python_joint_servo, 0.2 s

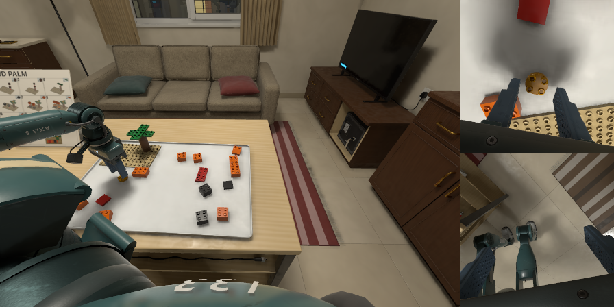R joints -21 134 30 112 -51 77 -143, 391 -279 273, 0 0 -100, 0 -100 0, 110. L joints 91 105 -106 99 -93 76 -3, 276 582 42, 0 0 -100, -4 100 0, 42. Torso joints 357. Base. Head 31 41. Camera 102 43 493, 65 39 -66, 51 -86 0
right.servo_j([-0.363, 2.346, 0.517, 1.948, -0.886, 1.348, -2.499])
right.gripper.move(0.110)
left.servo_j([1.596, 1.834, -1.848, 1.728, -1.616, 1.320, -0.056])
left.gripper.move(0.042)
torso.move(0.357)
base.move(0.000, 0.000, 0.000)
head.move(0.541, 0.717)

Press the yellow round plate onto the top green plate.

left.servo_j([1.592, 1.826, -1.855, 1.723, -1.615, 1.309, -0.056])
head.move(0.539, 0.717)
